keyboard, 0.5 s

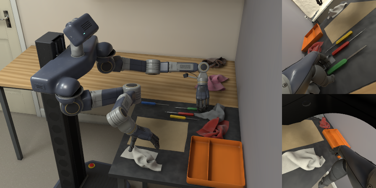R -5 987 1103, 0 100 0, 95 0 31, 96, tips 15 -12 123, 21 106 124, 4 106 125, -13 107 122, -28 104 102. L 336 1104 1579, 7 100 -1, 18 -1 98, 32, tips 15 -24 124, 21 -70 125, 4 -70 126, -12 -71 122, -27 -73 109. Base. Camera 1129, -1 54 84, 100 1 0

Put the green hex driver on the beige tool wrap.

L> f7
